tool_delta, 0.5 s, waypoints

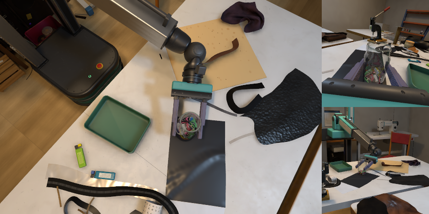R 83 616 122, -11 29 -95, -99 0 11, 73. Camera 679, 0 94 33, 100 0 0

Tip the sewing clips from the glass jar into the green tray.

R539500488500500500490
